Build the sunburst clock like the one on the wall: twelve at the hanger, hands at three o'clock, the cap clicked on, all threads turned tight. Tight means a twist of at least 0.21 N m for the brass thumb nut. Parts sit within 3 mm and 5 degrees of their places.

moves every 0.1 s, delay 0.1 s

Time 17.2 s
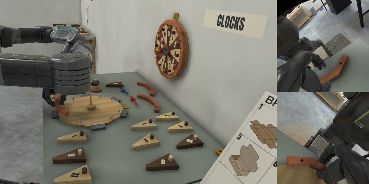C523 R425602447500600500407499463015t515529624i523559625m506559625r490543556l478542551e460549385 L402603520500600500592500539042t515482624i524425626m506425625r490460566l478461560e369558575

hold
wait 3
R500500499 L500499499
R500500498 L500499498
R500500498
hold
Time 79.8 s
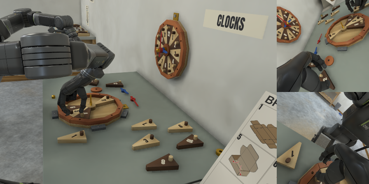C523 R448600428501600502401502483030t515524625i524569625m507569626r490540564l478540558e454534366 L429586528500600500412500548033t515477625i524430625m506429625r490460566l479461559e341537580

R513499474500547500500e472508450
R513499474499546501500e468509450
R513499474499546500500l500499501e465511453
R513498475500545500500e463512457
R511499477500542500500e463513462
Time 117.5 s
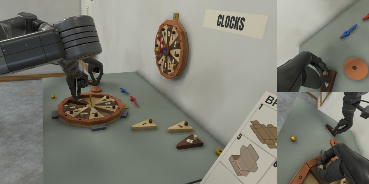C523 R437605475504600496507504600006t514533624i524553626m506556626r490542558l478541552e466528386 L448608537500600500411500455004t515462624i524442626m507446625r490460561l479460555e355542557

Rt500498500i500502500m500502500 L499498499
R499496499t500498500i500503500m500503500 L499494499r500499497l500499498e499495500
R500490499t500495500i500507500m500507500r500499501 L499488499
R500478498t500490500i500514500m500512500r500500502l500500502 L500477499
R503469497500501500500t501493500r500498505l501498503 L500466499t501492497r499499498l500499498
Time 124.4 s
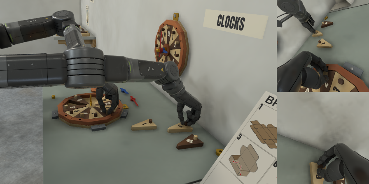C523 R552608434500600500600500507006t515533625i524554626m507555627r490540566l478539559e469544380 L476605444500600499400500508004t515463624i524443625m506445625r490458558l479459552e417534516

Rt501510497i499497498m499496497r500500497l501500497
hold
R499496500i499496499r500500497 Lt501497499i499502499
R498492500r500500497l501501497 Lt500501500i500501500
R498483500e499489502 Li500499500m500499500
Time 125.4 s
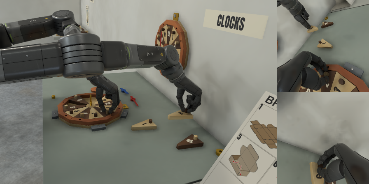C523 R550593435501600500599499511004t515535624i524555626m506554625r491540559l479540553e469536377 L476604444500600499400500508012t515467625i524439625m506442625r490458558l479459552e417534516

R445493525501478499500 L494482516500502500500i500492500
R439498528501475499500 L489484534500505500500m501494500r500501505e477490530
R438499529501474498500t500508498r499501499l500501499 L484488552500508500500i499499500r500500502l500500502e464492545
R438498530502474499500e499496490 L481488563500509500500r500500502e454496550
R438498530502474499500e497495490 L479488567500509500500e449499549
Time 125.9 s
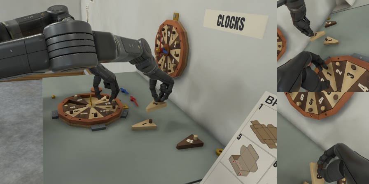C523 R523591447503600502588496548004t515535624i524554625m506554625r490541557l479541551e467528365 L471597459500600499401500515033t515477624i524429625m506429625r491460565l478460556e408529527

R438499529502475499500r500502499e498496494 L479489566500510500500r500500501l500500502
R438499528503475499500e499497499 L480487565500510500500
R439500528502475500500 L480488565501510501500l500500502
R440499528502474500500 L480487566501510500500
R439499529502474501500 L480487566501510500500
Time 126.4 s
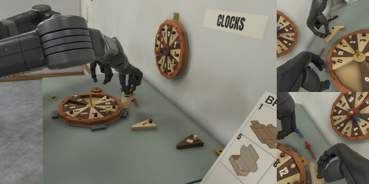C523 R492590462503600507559492580004t515535624i524554625m506554625r490543556l478542551e466526362 L461591493500600499405500531033t515477624i523429625m507429625r491459566l478460559e380531548

R439500528503474501500e502502514 L480489566501510500500e453514516
R439499528503475501500e502501518 L481488564501511501500e461510510
R440499527503475500500e502503521 L484489554500509500500
R440499527503475501500e502506525 L489492536500506500500
R447502524502477501500e502508525 L494496519501504500500
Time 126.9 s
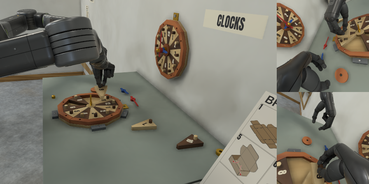C523 R462591477499599512519489598004t515535624i524554625m506554625r490543556l478542551e467527370 L452586523500600499411501546033t515477624i523429625m507429625r491459566l478460559e358537556

R458507518502482501500e502510522 L497498506
R474511511501489501500e502511515
R487514504501495501500e502510508
R496511500e501505504
R500508498500500500500e501505502
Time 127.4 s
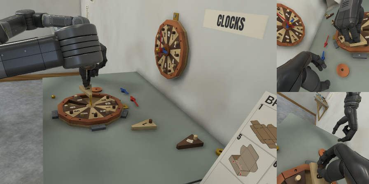C523 R447595484495599513497487599004t515535624i524554625m506554625r490543556l478542551e467531379 L451585527500600500412500548033t515477624i523429625m507429625r491459566l478460559e356537556

Re500500501
R500499499
hold
hold
hold
R500499497 L500499498
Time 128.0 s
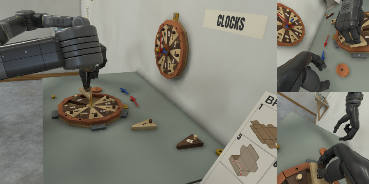C523 R447597484495599513497487599004t515535624i524554625m506554625r490543556l478542551e468531380 L451585527500600500412500548033t515477624i523429625m507429625r491459566l478460559e356538556

R501499497 L500499497
hold
Rt502509498m500497499 L500498498
hold
hold
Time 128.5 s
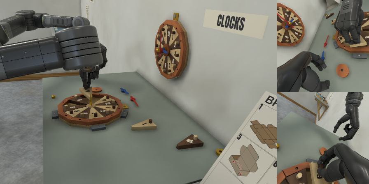C523 R447597484495599513497487599004t515535624i524554625m506554625r490543556l478542551e468532379 L452585526500600500412500548033t515477624i523429625m507429625r491459566l478460559e356538556

R500499498500503501500
R500499499499505501500t501505498i499496499m500498499
R500500499499506502500r500500501l500500501
R499501499499506502500r500499502
R499504498l500499502
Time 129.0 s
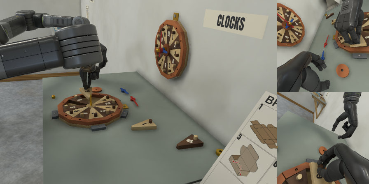C523 R447597484494599512503488599005t515535624i524554626m506555626r490543556l478542551e467531380 L452585526500600500412500548033t515477624i523429625m507429625r491459566l478460559e356538556

R499506498
R500507497
R500505497499500500500
R501503496498501499500
R501501495497500499500
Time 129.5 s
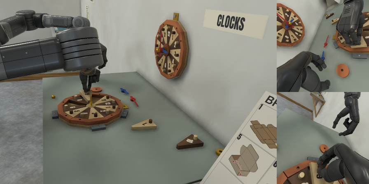C523 R447600483493599511506489599005t515535624i524554626m506555625r490542558l478541553e468532380 L452585526500600500412500548033t515477624i523429625m507429625r491459566l478460559e356538556

R501500494497500499500
R501500495498500499500
R500503498497500498500
R499507500495500498500
R498510501494500497500
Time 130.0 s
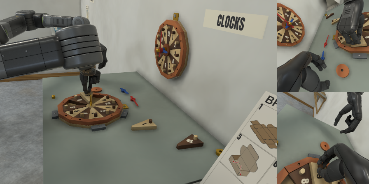C523 R448602481496600506506494600005t515535624i524554626m506555626r490542558l478541553e467531381 L452585526500600500412500548033t515477624i523429625m507429625r491459566l478460559e356538556

R498510501494500497500
R499506500496500498500
hold
hold
R499499499
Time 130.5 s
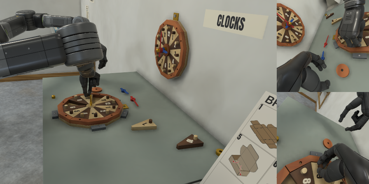C523 R448605482499600499506501600005t516535624i524554626m506555625r490542558l478541553e467531386 L452585526500600500412500548033t515477624i523429625m507429625r491459566l478460559e356538556

hold
hold
hold
hold
R499500500
hold
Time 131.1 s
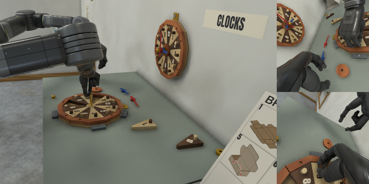C523 R448605482499600499506501600005t515535624i524554626m506555625r490542558l478541553e467531386 L452585526500600500412500548033t515477624i523429625m507429625r491459566l478460559e356538556

hold
R499499499t500507498
hold
Rt500504499i499498499
Rt501500500i500499500m500499500
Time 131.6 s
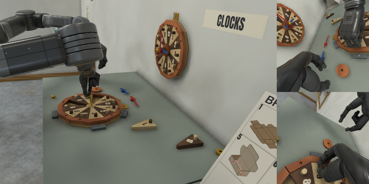C523 R448605482499600499506501600005t515535624i524554625m506555625r490542558l478541553e467531386 L452585526500600500412500548033t515477624i523429625m507429625r491459566l478460559e356538556

R499498498t500499500i500501500m500501500
Rt500498500i500502500m500502500
R500497499t500498500i500503500m500503500
R500495499t500497500i500503500m500503500
R501490498t500492500i500511500m500510500r500500502l500500502
R503484496500502500500t500491500i500512500m500512500e499490496
R513484489500507500500t500494500r500497504e498486488
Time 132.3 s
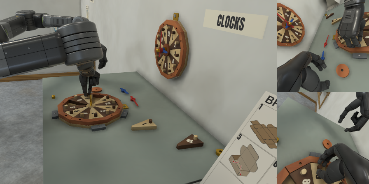C523 R448604482499600499506501600015t515530624i524559626m506560625r490542558l478541553e466530386 L452585526500600500412500548033t515477624i523429625m507429625r491459566l478460559e356538556

R530490479500515500500t500498500r500497504l500500502
R545497468500522500500
R554499463500527500500r500500502
R558499460500529500500r500501503l501499503e500498465
R558499460500529499500e499499468
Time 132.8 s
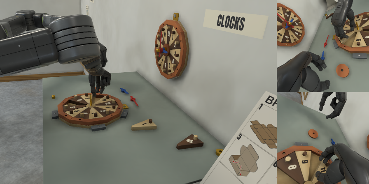C523 R464600471498600499533501594030t515524624i524569626m506569625r490539563l478541556e467526374 L452585526500600500412500548033t515477624i523429625m507429625r491459566l478460559e356538556

R558498461500529499500e498499473
R558498461500529499500e498501477
R559499460500529499500e498502481
R559499460500529499500e498501485
R557499460499529499500
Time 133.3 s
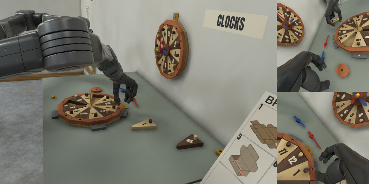C523 R493599452499600501575501566030t515524624i524569626m506569625r490540566l479540559e466527360 L452585526500600500412500548033t515477624i523429625m507429625r491459566l478460559e356538556

R558498460499529499500
R557499460499529499500
R557499461500528499500e503506505
R558499461500529499500l500499501e503505509
R558499461500529499500e505508517
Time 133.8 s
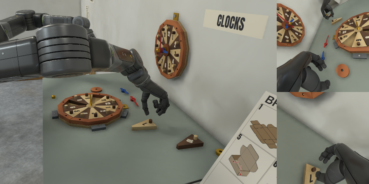C523 R523600432499600500598501522030t515524624i524569626m506569625r490540566l479540559e466529357 L452585526500600500412500548033t515477624i523429625m507429625r491459566l478460559e356538556

R557500461499529500500e505512521
R557499462499528500500e507517529
R547498469499523499500e506517530
R532499478500516499500
R517498488500509499500
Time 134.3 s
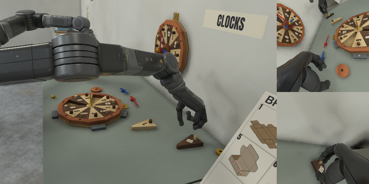C523 R549599415499600500598501478030t515524624i524569626m506569625r490540566l478539560e469535368 L452585526500600500412500548033t515477624i523429625m507429625r491459566l478460559e356538556

hold
hold
hold
hold
R500505499t500505500i499494500m500495500
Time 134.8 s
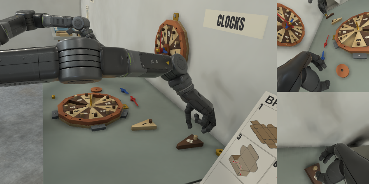C523 R555599411500600500594500467030t515524624i524569626m506569625r490540566l478539560e469537371 L452585526500600500412500548033t515477624i523429625m507429625r491459566l478460559e356538556

R501511499500501499500
R501517499i500493500m500495500
R500516500t500504500i500493500m500494500
R499514500t500504500i500494500m500495500
R499508499i500493500m500494500
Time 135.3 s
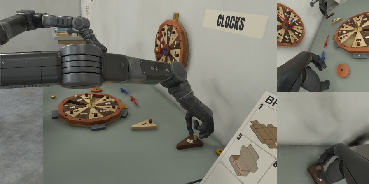C523 R556606411500600500594500466016t515530624i524560626m506562626r490540566l478539560e470541372 L452585526500600500412500548033t515477624i523429625m507429625r491459566l478460559e356538556

R499504499t500504500i500493499m500494499
Rt500504500i500493499m500494499
Rt500504500m500495500
Rt500502500i500499500m501500500
Rt500506498i499499499m500498499r500501499l500501499
Rt500509497i499497499m500497498r500500497l501500497
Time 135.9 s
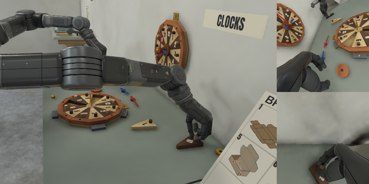C523 R556608411501600500594499466006t515533625i524552626m506556626r490540566l478539560e470542373 L452585526500600500412500548033t515477624i523429625m507429625r491459566l478460559e356538556

Rm499496498l501501497
R499496499t500509498i499495499m500494498r500500497
R499491499r500500497l501501497
R498481499r500500497
R497468500m499494497r500500497l500500498e498483499
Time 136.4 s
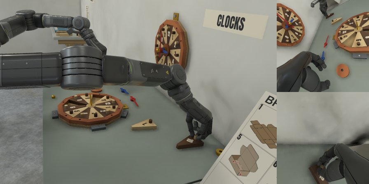C523 R556607411501600500594499466004t515535625i524551626m507556626r490540562l479540556e470542373 L452585526500600500412500548033t515477624i523429625m507429625r491459566l478460559e356538556

R489464507500497500500t501509497r500500497l500500498e496476495
R474470518501493499500
R459484530501489499500r500501498l500501498
R450493537501487498500
R446498541501486498500e495484492
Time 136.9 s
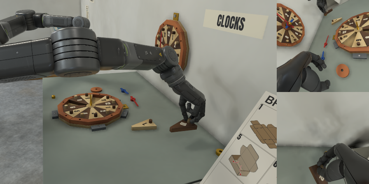C523 R547594418502600501597498474003t516536624i524551625m506556626r491540558l479540553e468531367 L452585526500600500412500548033t515477624i523429625m507429625r491459566l478460559e356537556

R444499541502485499500i499497499r499501499l500501499e495484496
R444499542502485499500
R443498543502485499500
R443499542502485499500r500501499l500500499e498492511
R444499541502485499500e498492514
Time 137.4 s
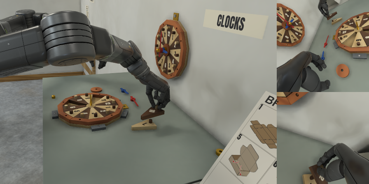C523 R520594439505600504600495499003t516536624i524551626m506556626r490541557l478542552e466524365 L452585526500600500412500548033t515477624i523429625m507429625r491459566l478460559e356537556

R445500541502485500500e498493518
R444498542502485500500e499496521
R444499542502485500500e498495524
R445499541503485499500e497496528
R445500541503485499500e496497531
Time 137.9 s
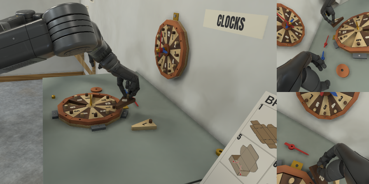C523 R492593460505600508597493524003t516536624i524551626m506556626r490542556l478542551e465521375 L452585526500600500412500548033t515477624i523429625m507429625r491459566l478460559e356537556

R445499540502485500500t499508498m500494497r500501499e495498532
R447499538502486500500e494499533
R451499536502487500500
R464502527502490500500
R479508515502494500500
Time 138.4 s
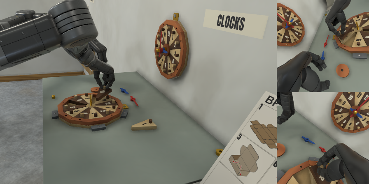C523 R466594481503599513588491547003t515535625i524551625m506556626r490543556l478542551e462520391 L452585526500600500412500548033t515477624i523429625m507429625r491459566l478460559e356537556

R492509504
R498505499
hold
hold
hold
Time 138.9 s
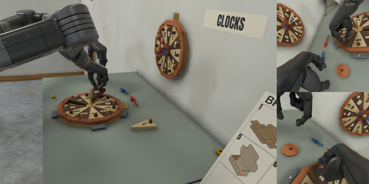C523 R460597485503599514585490551003t515535625i524551625m506556626r490543556l478542551e462522395 L452585526500600500412500548033t515477624i523429625m507429625r491459566l478460559e356537556

R499500501497496500500
R499502502495494499500
R500504501496495499500
R500507499
R499507497499499500500
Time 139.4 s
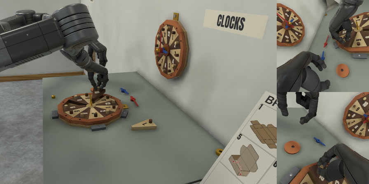C523 R460598486503600510582492557003t515535625i524551625m506556626r490543556l478542551e461522396 L452585526500600500412500548033t515477624i523429625m507429625r491459566l478460559e356537556

R499506496
R499503495498500500500i500498499e498496502
R499502494497500501500e497495503
R499499495497500501500e498497502
R499500496497500500500
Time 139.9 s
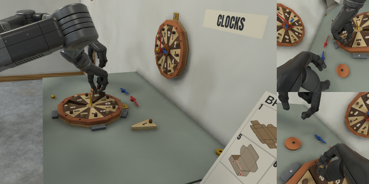C523 R460601484502600506582495557003t515535625i524551625m506556626r490543556l478542551e461522397 L452585526500600500412500548033t515477624i523429625m507429625r491459566l478460559e356537556

R500502498497500500500
R499506500495500501500
R499510502494500501500
R500510502494500501500
R500507501496500500500
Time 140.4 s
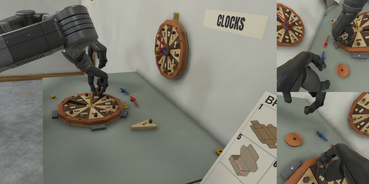C523 R460604484501600498582500558003t515535625i524551625m506556626r490543556l478542551e460523399 L452585526500600500412500548033t515477624i523429625m507429625r491459566l478460559e356538556

R500501499498500500500
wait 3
Rt500504499i499500500m500497499
Rt500501500i500501500m500499500
Rt500499500m500501500
R500498499t500498500i500502500m500502500
R499496499t500498500i500502500m500502500
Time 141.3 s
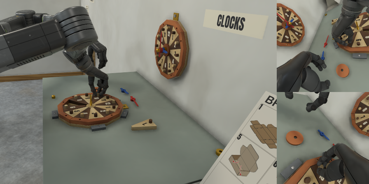C523 R460605484501600495582502558005t516534625i524552625m506557626r490543556l478542551e460524401 L452585526500600500412500548033t515477624i523429625m507429625r491459566l478460559e356538556

R499493499t500497500i500503500m500503500
R500487498t500493499i500513500m500508499r500499504l500499503
R503482495500502500500t500490499i500516500m500511499
R514486486501508500500t500493500i500513500m500509500r500498507l501498506e500490490
R526493476501514500500t500497500r500499504l501499503
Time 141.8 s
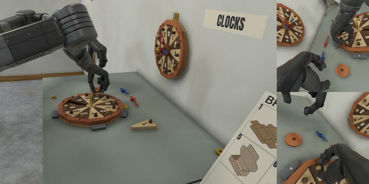C523 R461601484501600495582502557022t516527624i524563625m506565625r490542558l478541553e460522400 L452585526500600500412500548033t515477624i523429625m507429625r491459566l478460559e356538556

R539498466501520500500r500500502
R545500460501523500500r500500502l500500502
R549500457501525500500l500500503e506499475
R549499457501525500500l500500502
R548497458501525499500r500500502l500500502
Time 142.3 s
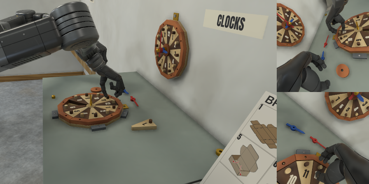C523 R479600468499600497596502527030t516524624i524569625m506569625r490541563l478539558e463521389 L452585526500600500412500548033t515477624i523429625m507429625r491459566l478460559e356537556

R547498458500525499500
R549499457500526499500e504505482
R549499457501526499500r500499501e503504486
R547499458501524499500e503506487
R543499461500523499500e503508491
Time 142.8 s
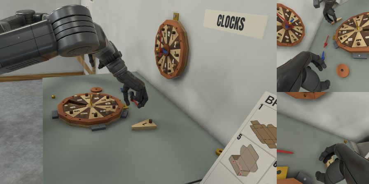C523 R504599447499600499599501483030t516524624i524569625m506569625r490541565l478539559e465523378 L452585526500600500412500548033t515477624i523429625m507429625r491459566l478460559e356537556

R532499471500517499500e503508496
R519497483500510499500e501503499
R507499492500504500500e500501499
R502499496
hold
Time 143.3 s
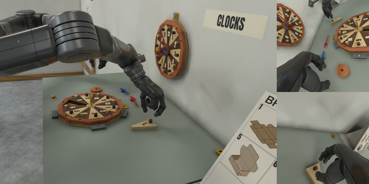C523 R518599435499600500591500459030t516524624i524569625m506569625r490540566l478539559e466525376 L452585526500600500412500548033t515477624i523429625m507429625r491459566l478460559e356538556

hold
R500506499500500499500t499502500i500498500m500497500
R500513498t499505500i500495500m500495500
R499517498m500495500
R499516498t500504500i500495500m500495500
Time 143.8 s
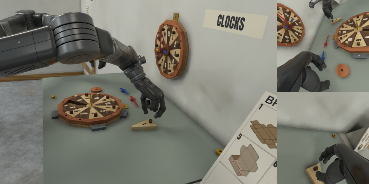C523 R518602435500600500591500458026t515526624i524567625m506567625r490540566l478539559e466526376 L452585526500600500412500548033t515477624i523429625m507429625r491459566l478460559e356538556

R499514499t500504500i500495500m500495500
R500510499t500504500i500495500m500495500
R500504499t500504500i500495500m500495500
Rt500504500i500495500m500495500
Rt500504500i500495500m500495500
